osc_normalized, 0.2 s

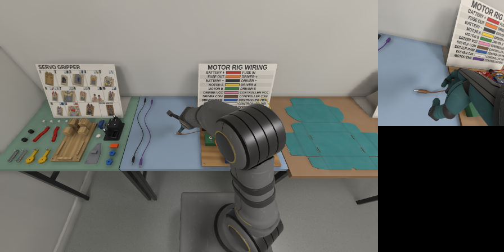R 470 186 98, 1 41 -91, 81 -53 -23, 19, tips 14 18 90, 14 61 92, 5 37 63. Base. Head 0 52. Camera 15 159 701, 62 0 -79, 0 -100 0

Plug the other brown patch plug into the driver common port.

[0.057, 0.027, -0.154, 0.028, -0.020, 0.255, 0.52, 0.000, 0.000, 0.000, 0.000, 0.000, 0.000, 0.000, 0.000, 0.000, 0.000, 0.000, 0.000, 0.000, 0.000]
